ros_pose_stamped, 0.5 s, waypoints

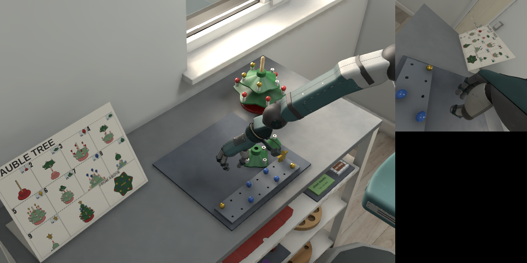R 492 393 92, 10 -8 -99, 63 77 0, 24, tips 15 27 125, 24 66 125, 6 67 125. Camera -146 1190 1195, 52 -52 -68, -71 -71 0
pose: {position: {x: 0.4919, y: 0.3925, z: 0.0923}, orientation: {x: 0.335, y: 0.940, z: -0.021, w: 0.058}}
gripper: {position: 0.0242}
thumb: {thumb_x: 0.0151, thumb_y: 0.0272, thumb_z: 0.1247}
index: {index_x: 0.0236, index_y: 0.0662, index_z: 0.1248}
middle: {middle_x: 0.0062, middle_y: 0.0665, middle_z: 0.1253}

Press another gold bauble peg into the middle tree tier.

pose: {position: {x: 0.4409, y: 0.4908, z: 0.0600}, orientation: {x: 0.253, y: 0.966, z: -0.014, w: 0.058}}
gripper: {position: 0.0244}
thumb: {thumb_x: 0.0150, thumb_y: 0.0272, thumb_z: 0.1247}
index: {index_x: 0.0235, index_y: 0.0662, index_z: 0.1248}
middle: {middle_x: 0.0062, middle_y: 0.0670, middle_z: 0.1254}
